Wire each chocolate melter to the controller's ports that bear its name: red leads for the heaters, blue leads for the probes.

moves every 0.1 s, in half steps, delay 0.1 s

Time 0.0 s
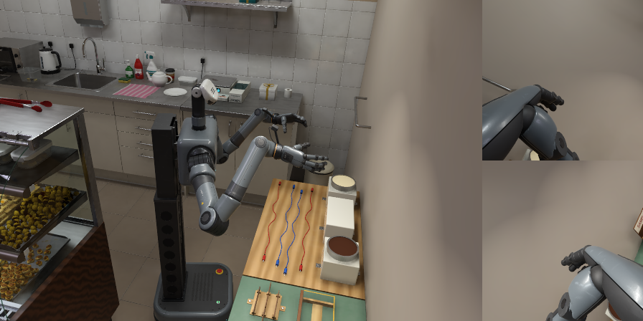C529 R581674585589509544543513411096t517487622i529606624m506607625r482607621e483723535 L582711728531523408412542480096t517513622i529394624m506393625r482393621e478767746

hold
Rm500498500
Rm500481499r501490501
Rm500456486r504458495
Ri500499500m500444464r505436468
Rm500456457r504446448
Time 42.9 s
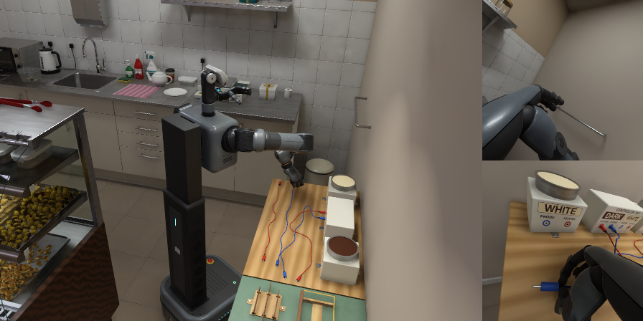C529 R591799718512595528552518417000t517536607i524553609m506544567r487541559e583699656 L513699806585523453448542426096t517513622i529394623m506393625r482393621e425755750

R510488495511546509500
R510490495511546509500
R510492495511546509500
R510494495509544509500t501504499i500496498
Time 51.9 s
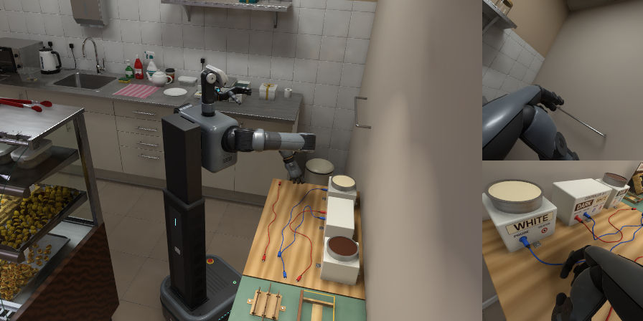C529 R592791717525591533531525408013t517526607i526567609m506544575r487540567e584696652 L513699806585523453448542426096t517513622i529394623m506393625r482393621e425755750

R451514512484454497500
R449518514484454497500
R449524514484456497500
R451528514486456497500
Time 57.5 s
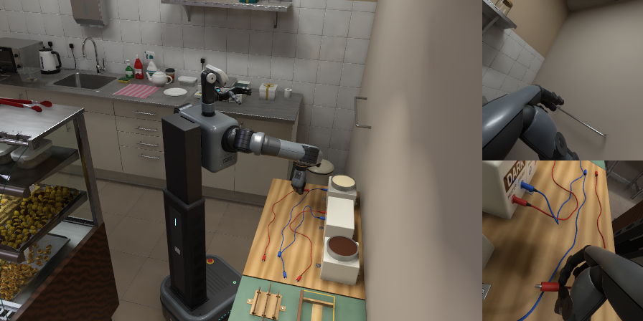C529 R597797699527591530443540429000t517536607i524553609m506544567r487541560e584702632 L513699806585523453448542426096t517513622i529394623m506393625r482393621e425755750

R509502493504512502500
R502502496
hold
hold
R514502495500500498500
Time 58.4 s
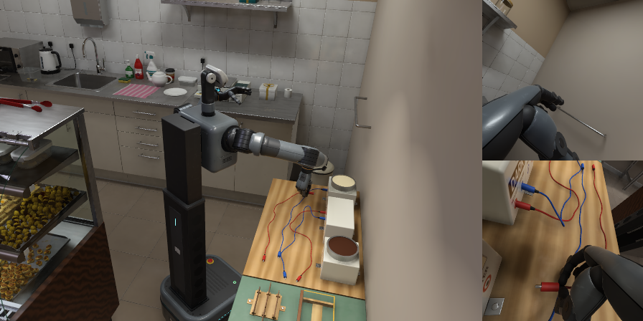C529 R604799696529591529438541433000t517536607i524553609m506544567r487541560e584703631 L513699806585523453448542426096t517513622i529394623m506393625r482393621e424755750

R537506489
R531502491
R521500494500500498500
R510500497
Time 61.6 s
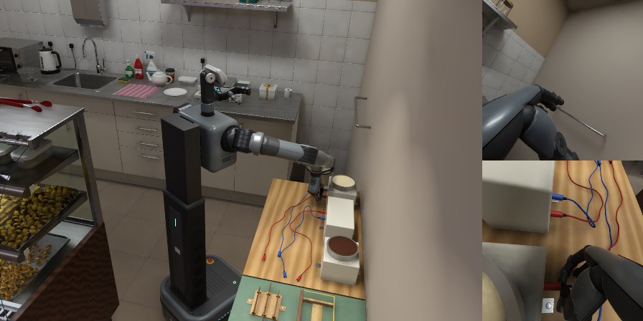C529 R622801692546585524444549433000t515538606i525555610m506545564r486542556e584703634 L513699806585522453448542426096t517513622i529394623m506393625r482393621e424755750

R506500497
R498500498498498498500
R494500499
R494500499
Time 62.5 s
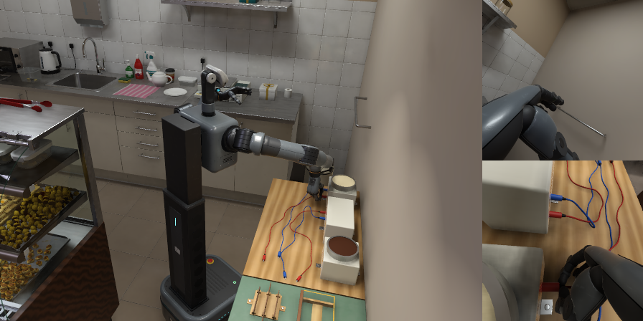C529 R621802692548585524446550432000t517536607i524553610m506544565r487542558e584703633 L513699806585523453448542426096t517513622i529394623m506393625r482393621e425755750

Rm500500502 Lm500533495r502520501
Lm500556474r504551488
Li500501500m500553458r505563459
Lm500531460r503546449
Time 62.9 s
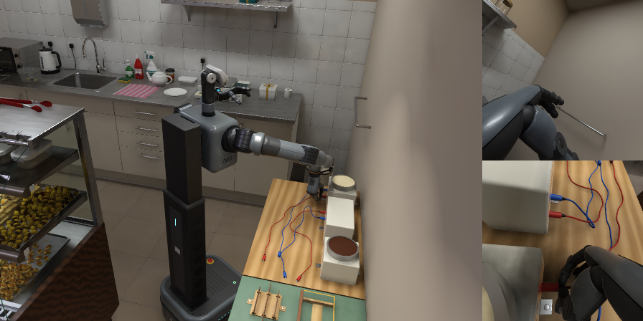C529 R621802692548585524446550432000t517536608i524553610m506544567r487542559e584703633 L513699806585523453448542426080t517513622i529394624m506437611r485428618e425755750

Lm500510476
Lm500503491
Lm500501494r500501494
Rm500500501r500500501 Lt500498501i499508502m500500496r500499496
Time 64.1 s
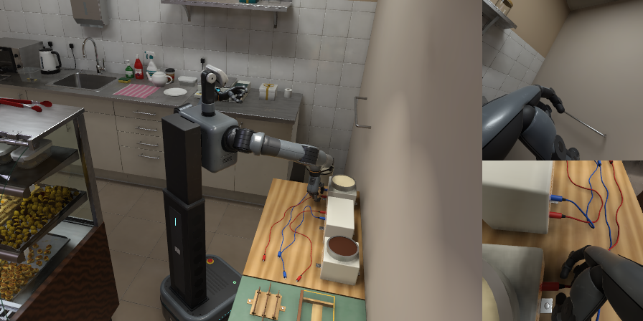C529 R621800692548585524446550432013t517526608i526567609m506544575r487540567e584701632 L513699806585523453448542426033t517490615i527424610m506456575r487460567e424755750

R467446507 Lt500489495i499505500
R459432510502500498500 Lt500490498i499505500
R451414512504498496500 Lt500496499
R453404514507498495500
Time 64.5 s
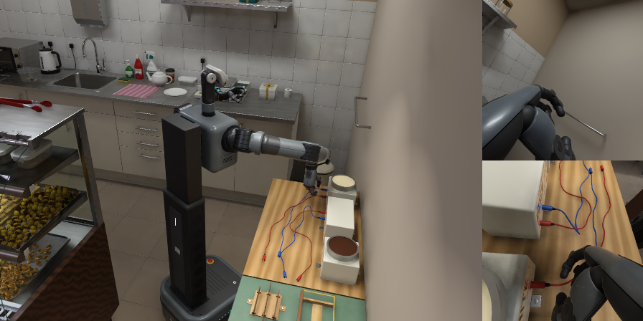C529 R613787694549584525447551433013t517526608i526567609m506544575r487540567e585693627 L513699806585523453448542426017t517478608i526432609m506456575r487460567e425755750

R478398518511496489500e496446474 Lt500499500e500500502
R512398521514494483500 Lt500498500
R544406524518494479500 Lt500497500
R564416524520492478500 Lt500499499i500503499m500500499r500500499
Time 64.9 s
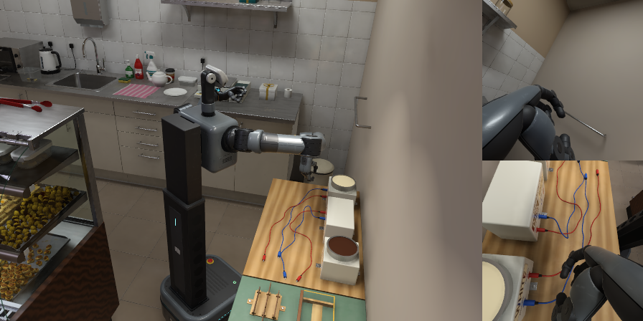C529 R612764699556575534455562436013t517526608i526567609m506544575r487540567e583682621 L513699806585523453448542426015t517476608i526433609m506456575r487460567e424755750

R565432520518492479500 Lt500499500i500501500m500500499r500499500
R555446515514496481500 Lt500499500m500499500r500499500
R539462511509496487500 Li500499500m500500501r500500501
R525476508507496493500 Li500499500
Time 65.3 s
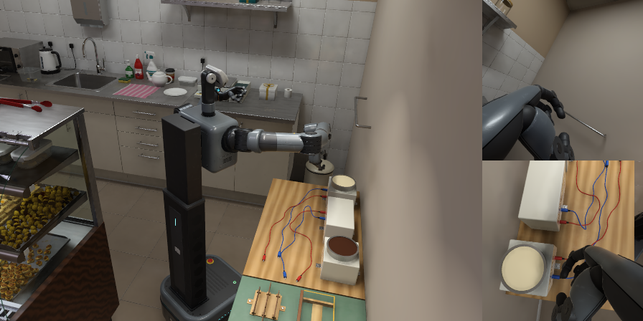C529 R624751703564563545467575443013t517526608i526567609m506544575r487540567e582679618 L513699806585523453448542426013t517475607i526434609m506456574r487459567e424755750

R514488503 Lr500501500
R504496500502500498500
hold
hold
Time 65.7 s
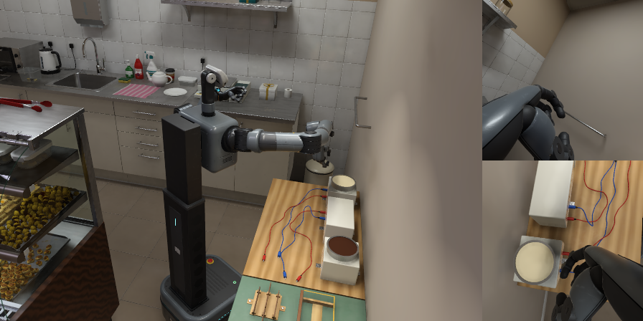C529 R627747704565559548470578444013t517526608i526567609m506544575r487540567e582678617 L513699806585523453448542426013t517474607i526434609m506456575r487460567e424755750

B500500499
B498500494
R500500500 B496500484
B493500471
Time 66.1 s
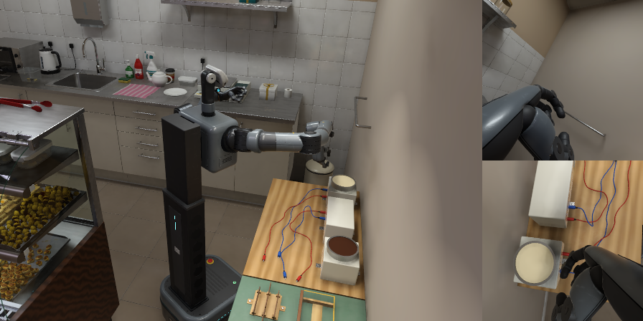C529 R627747701566559547469578445013t517526608i526567609m506544575r487540567e580679615 L515699805584523451446542427013t517474607i526434609m506456575r487460567e425755750

R501498494 L500498496 B490500459
L503498494 B487501450
B484501442
R498500498 L500498498 B482501434
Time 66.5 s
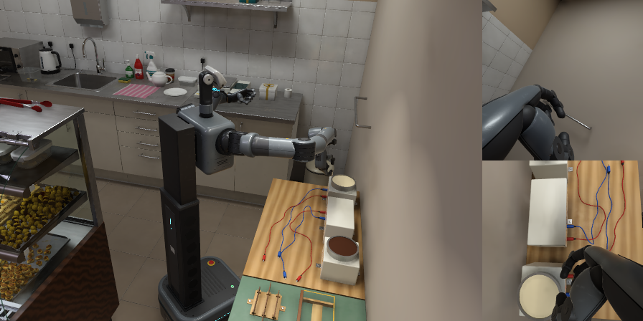C529 R628747677571559538463578449013t517526608i526567609m506544575r487540567e572678600 L529699794578523441438542434013t517474607i526434609m506456575r487460567e431755751

L498498498 B481501429
R498498498 B480501425
B480502422
R498500498500502500500 B480502421
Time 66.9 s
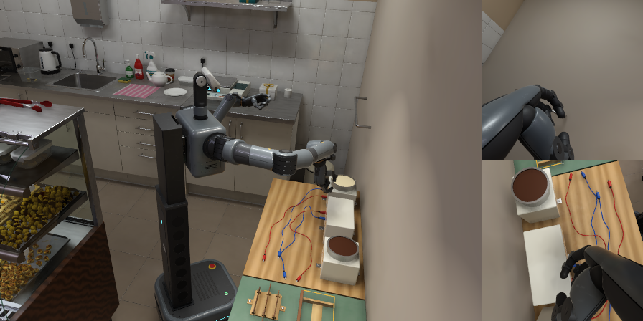C529 R619747635578559522453578458013t517526608i526567609m506544575r487540567e550678573 L549699771563523426425542449013t517474607i526434609m506456575r487460567e444755750

B479502423
B480502428
B482502432
R500498504 B483501438
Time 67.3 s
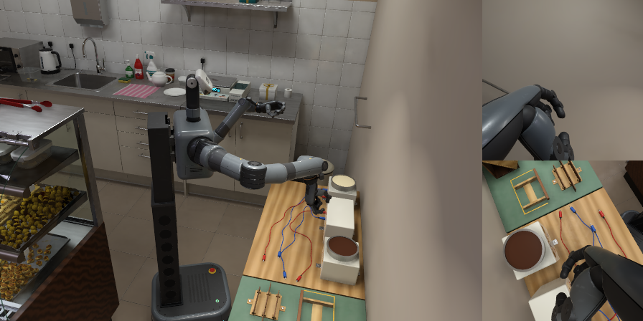C529 R598747588581559501444578473013t517526608i526567609m506544575r487540567e511678544 L565699738542523412414542470013t517474607i526434609m506456575r487460567e460755744

B485501446
B488501455
R502500502 B490501463
R504500502 L502500504 B493501474
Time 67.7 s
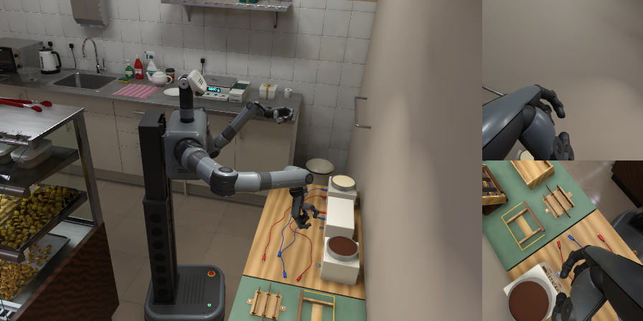C529 R583747567580559490440578480013t517526608i526567609m506544575r487540567e493678536 L570699720530523407411542482013t517474607i526434609m506456575r487460567e466755740

L500500504 B496501485
R504500504500498500500 L500502504 B499501494
L502502504 B502501492
B504500481
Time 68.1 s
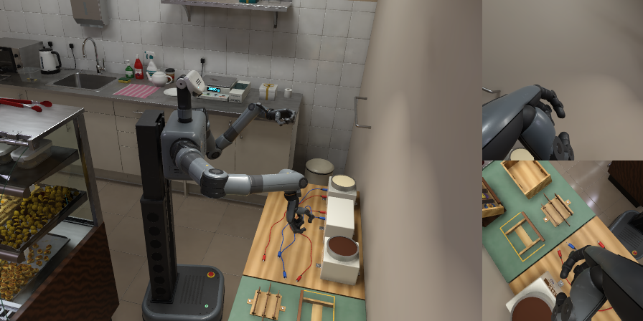C529 R578747561580559487440578482013t517526608i526567609m506544575r487540567e485679533 L571699714526523406411542485013t517474607i526434609m506456575r487460567e469755738

R500500498 L502500498 B507500467
B509500454
R499502494 L501498492 B510500445
R498502496 B512500438
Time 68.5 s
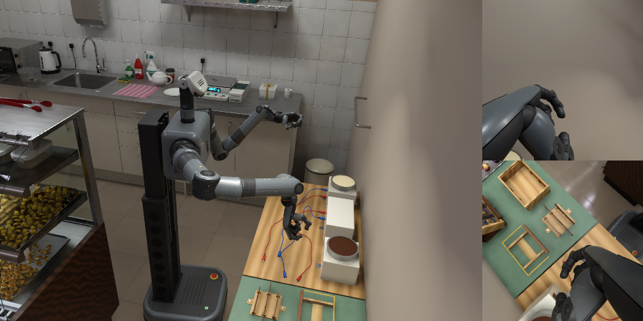C529 R570747544578559477438578490013t517526608i526567609m506544575r487540567e473678527 L582699696514523404409542496013t517474607i526434609m506456575r487460567e483755733

L500500498 B514500431
B515499425
R500500498500502500500 B515499420
B516499420
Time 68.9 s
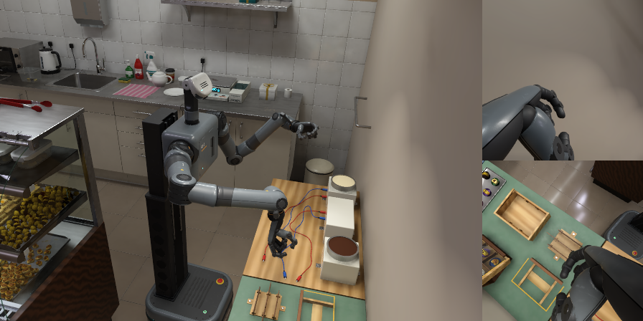C529 R553747520572559463437578502013t517526608i526567609m506544575r487540567e457678522 L593699667496523403410542513013t517474607i526434609m506456575r487460567e500755723

B516499420
B516499421
B515499425
B514499431
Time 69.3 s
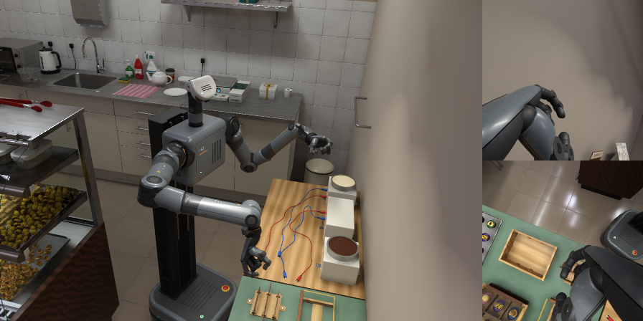C529 R525747494561559447439578516013t517526608i526567609m506544575r487540567e433678518 L598699628474523406416542534013t517474607i526434609m506456575r487460567e521755705

B512499439
B510499448
B508500459
R502498504 L499498506 B507500470
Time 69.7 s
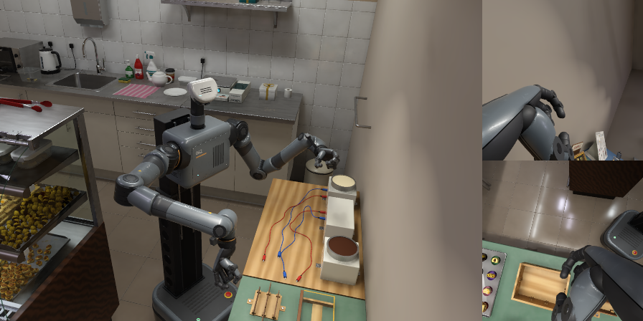C529 R499747478550559437444578528013t517526608i526567609m506544575r487540567e410678520 L596699596457523413424542549013t517474607i526434609m506456575r487460567e536755683

B505500481
hold
R504500502 L502502504
R502498502500498500500
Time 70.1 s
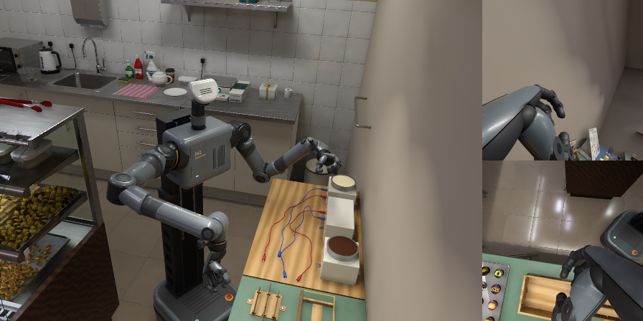C529 R494747476548559435445578530013t517526608i526567609m506544575r487540567e406678521 L595699591453523414425542552013t517474607i526434609m506456575r487460567e538755679

hold
hold
hold
hold
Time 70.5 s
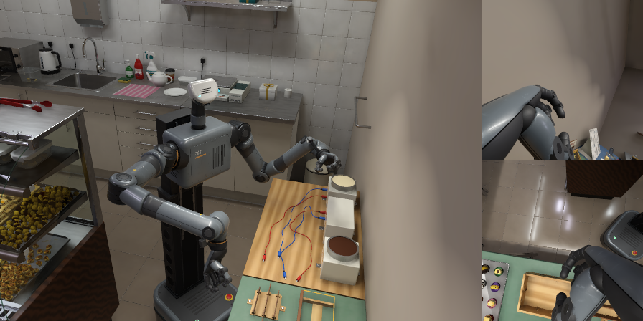C529 R495747477549559436444578529013t517526608i526567609m506544575r487540567e407679521 L595699592454523414425542551013t517474607i526434609m506456575r487460567e538755680

L500498500
hold
hold
hold
L500500498
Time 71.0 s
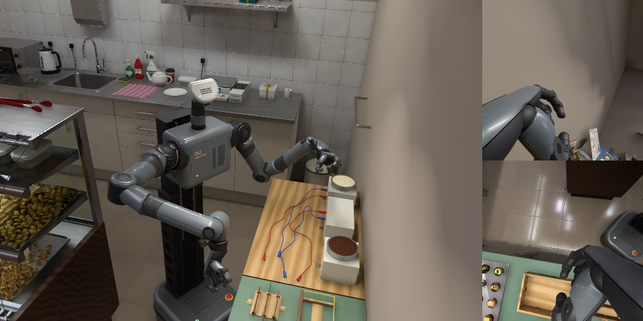C529 R495747477549559436444578529013t517526608i526567609m506544575r487540567e407679521 L595699592454523414425542551013t517474607i526434609m506456575r487460567e538755680

L501502492502500498500
L499504484504498498500
L500506476504498496500
L499508468507498495500
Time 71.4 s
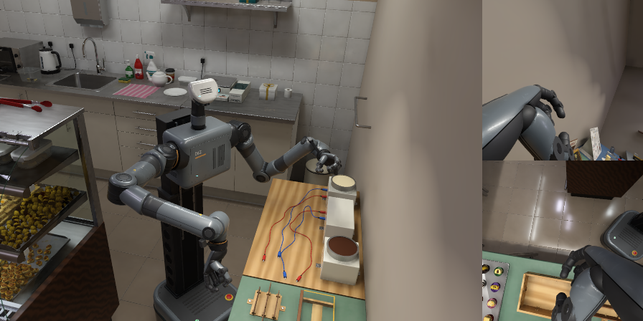C529 R495747477549559436444578529013t517526608i526567609m506544575r487540567e407679521 L595700589455525414425542552013t517474607i526434609m506456575r487460567e539755679

L500510460509496493500e518490502
L498512454511496489500e520488502
L497516448513496487500e520488498
L493518441513494485500e522486496
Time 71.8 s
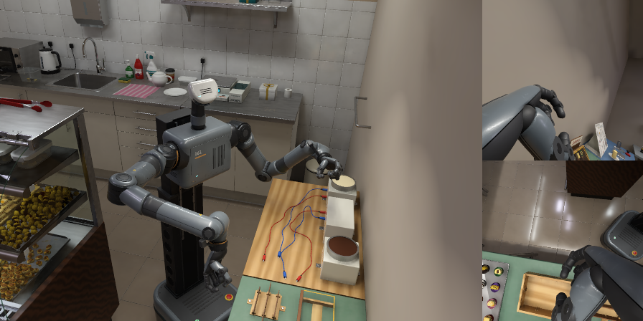C529 R495747476549559436444578529013t517526608i526567609m506544575r487540567e407679521 L595702581458532415427543553013t517474607i526434609m506456575r487460567e542753679

L489520437514494481500e524486496
L488524435514494477500e527484494
L484526432514496473500e527480494
L478530434515496469500e527478494
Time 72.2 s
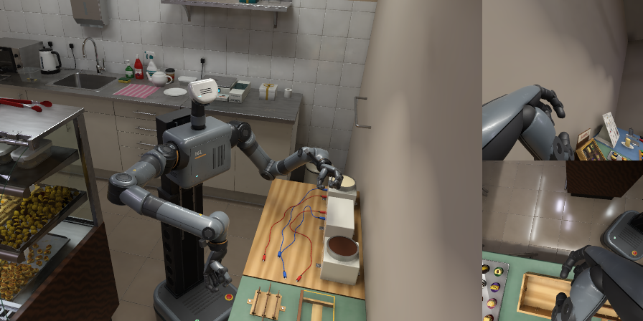C529 R495747476549559436444578529013t517526608i526567609m506544575r487540567e407679521 L594707568467547418431547555013t517474607i526434609m506456575r487460567e548750678

L472534433515496465500e528476496
L465536437515498461500e530476497
L459542438514502457500e530474497
L455548444514506453500e528472496
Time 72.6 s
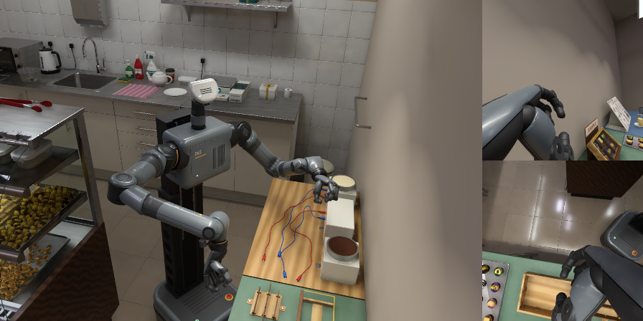C529 R495747476549559436444578529013t517526608i526567609m506544575r487540567e407679521 L587717552485565425447558561013t517474607i526434609m506456575r487460567e556743677

L448554449514510451500e528468498
L440562457513514447500e530466501
L433574466513520445500e530466505
L428586480515526445500e528464504
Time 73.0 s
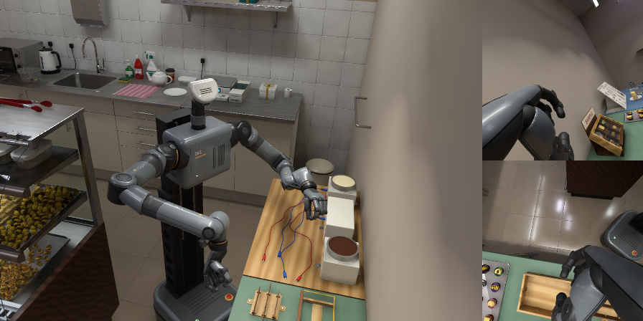C529 R495747476549559436444578529013t517526608i526567609m506544575r487540567e407679521 L576730541507574433478566571013t517474607i526434609m506456575r487460567e562736676

L424596493515530443500e528460506
L427602506515536443500e528456506
L437592513513542441500e530450501
L457558508507542440500e533446491
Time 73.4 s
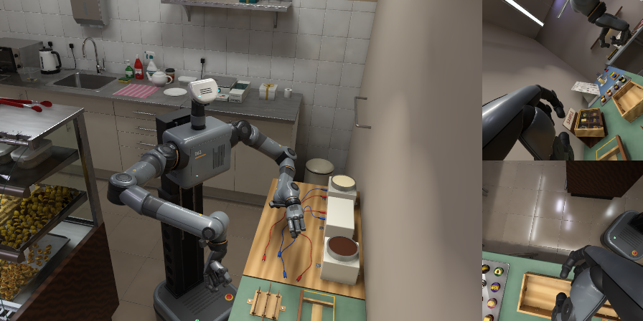C529 R495747476549559436444578529013t517526608i526567609m506544575r487540567e407678521 L560751541524574438524558578013t517474607i526434609m506456575r487460567e568727677

L470528499504546436500e532444481
L472508496502554430500e531440473
L464504499503560422500
L457514510506568410500
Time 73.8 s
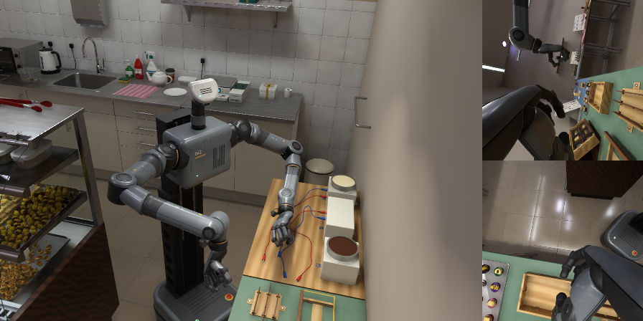C529 R495747476549559436444578529013t517526608i526567609m506544575r487540567e407679521 L554757541534563430568535564013t517474607i526434609m506456575r487460567e573718674

L458524522506574404500e518444474
L469536533509576400500e514450479
L490546541511574401500
L508546545513576401500
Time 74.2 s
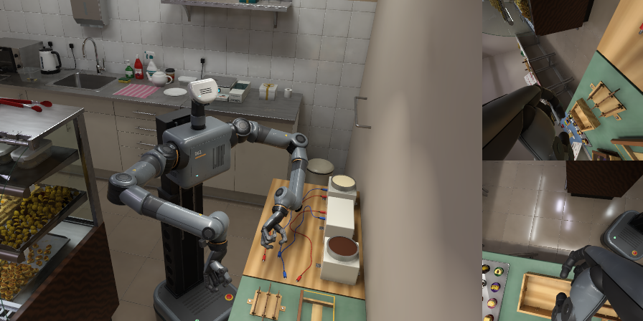C529 R495747476549559436444578529013t517526608i526567609m506544575r487540567e407679521 L545763546527540413591461510013t517474607i526434609m506456575r487460567e578702667

L520546550515578401500
L523542554517582401500
L519536558518586407500e504448482
L513528555519586417500
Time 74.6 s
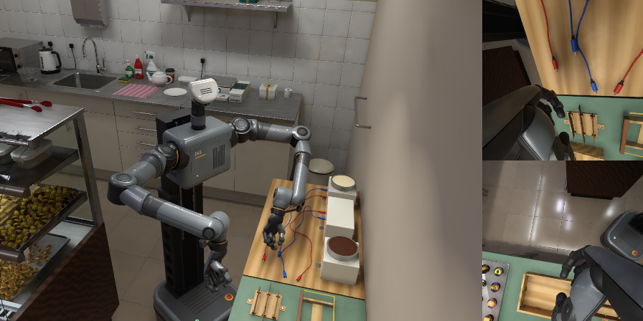C529 R495747476549559436444578529013t517526608i526567609m506544575r487540567e407679521 L548773557504538408541415466013t517474607i526434609m506456575r487460567e579694665

L509522553520582428500
L508518549520576437500
L508514545519570445500
L509510539518562451500
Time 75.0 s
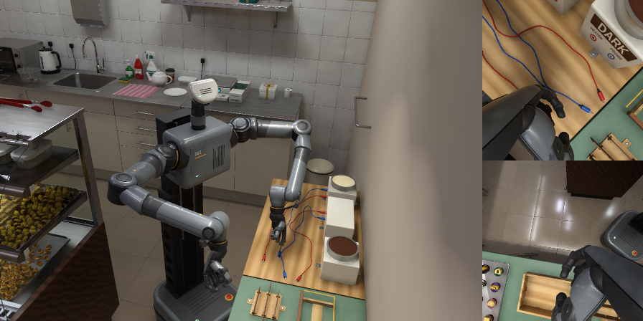C529 R495747476549559436444578529013t517526608i526567609m506544575r487540567e407679521 L551780571473560424457422454013t517474607i526434609m506456575r487460567e579685663

L513508535518556457500
L515506533517548463500
L515504529517542467500
L514502523515536471500
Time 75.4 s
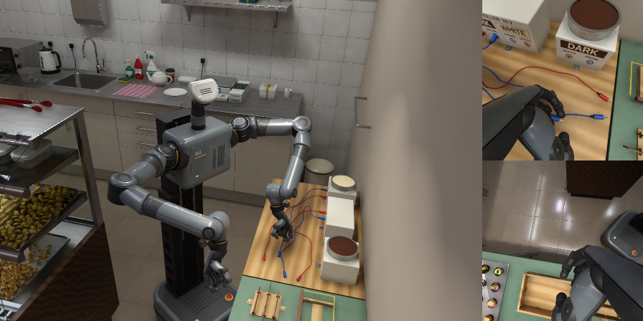C529 R495747476549559436444578529013t517526608i526567609m506544575r487540567e407679521 L554782579468576443424444468013t517474607i526434609m506456575r487460567e579681663

L510500519512528477500
L511500515510522483500
L507500511507514489500
L503500506505508492500
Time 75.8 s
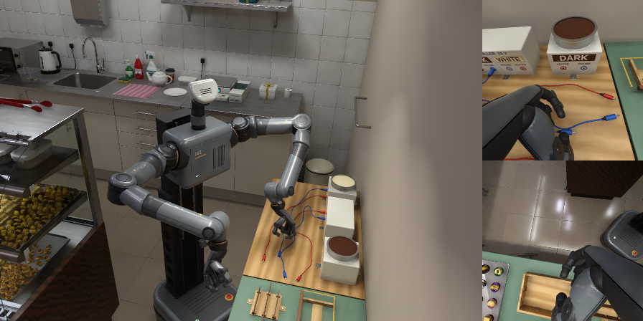C529 R495747476549559436444578529013t517526608i526567609m506544575r487540567e407679521 L557783584471587459409462484013t517474607i526434609m506456575r487460567e579678662

L502500502
hold
L500500500500500500500
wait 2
L490510501502500496500
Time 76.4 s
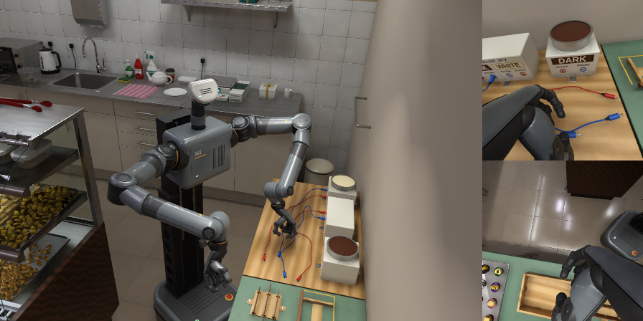C529 R495747476549559436444578529013t517526608i526567609m506544575r487540567e407679521 L557783585472588461407465486013t517474607i526434609m506456575r487460567e579678662

L478522502505500488500
L464540503510500483500
L450554502512502477500
L444558501512502473500
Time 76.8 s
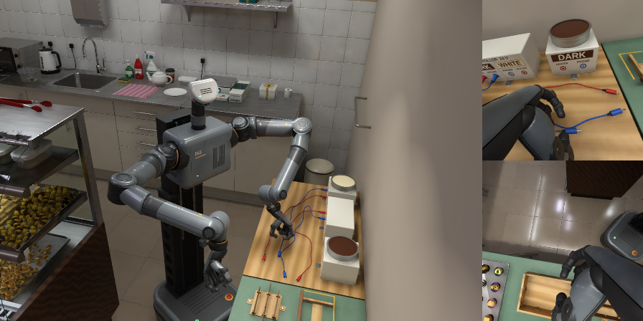C529 R495747477549559436444578529013t517526608i526567609m506544575r487540567e407679521 L552790586481592466404475485013t517474607i526434609m506456575r487460567e577685649

L448554501512500473500
L458542502510500479500
L470530503507500487500
L484518503505500492500
